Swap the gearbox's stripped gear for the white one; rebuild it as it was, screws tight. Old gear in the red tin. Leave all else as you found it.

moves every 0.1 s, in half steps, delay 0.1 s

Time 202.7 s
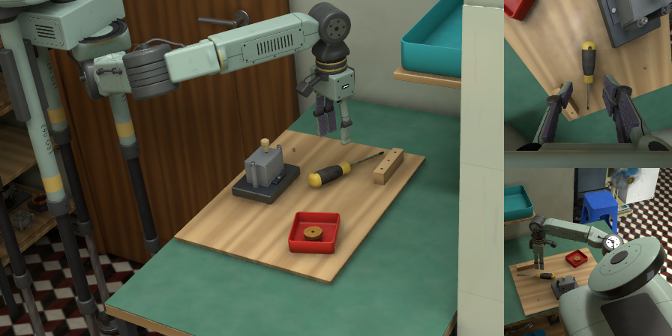C531 R520722640500600500445499584052e433665614

hold
hold
hold
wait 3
R491516496
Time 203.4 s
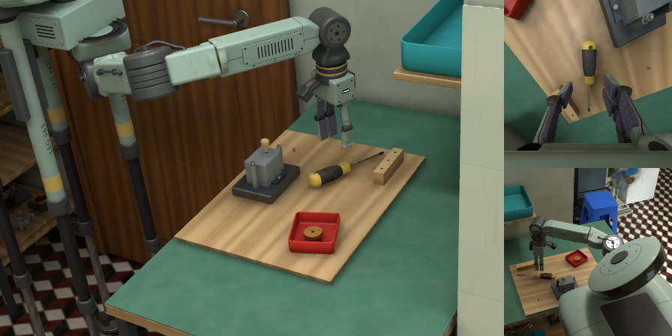C531 R520724640500600500446500584052e434665614

R481534490
R472554483500498500500
R470564482
R477566488
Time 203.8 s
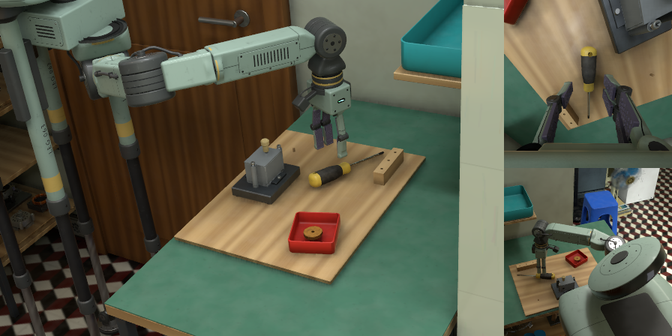C531 R517730639500600500445500584052e430668612

R491556496
R500546500
R500534500
R500516500
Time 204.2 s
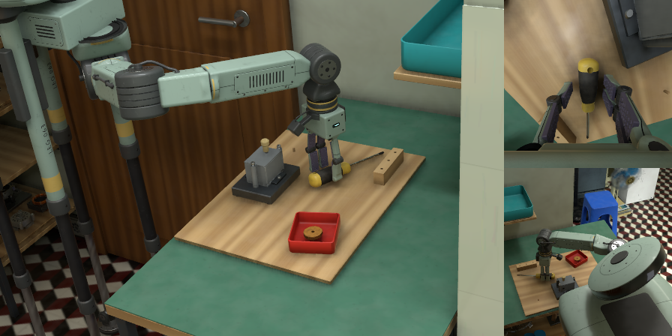C531 R514742637500600500445500583052e428673609

hold
R500500500
R500500500500500500460
R500500500500500500460
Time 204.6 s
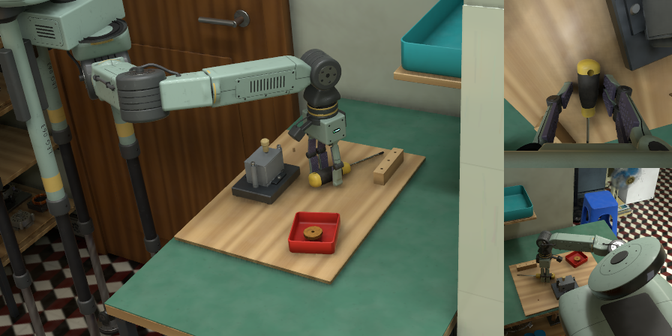C531 R514744637500600500445500583052e428674609

R500500500500500500460
R500500500500500500460
R500500500500500500461
hold
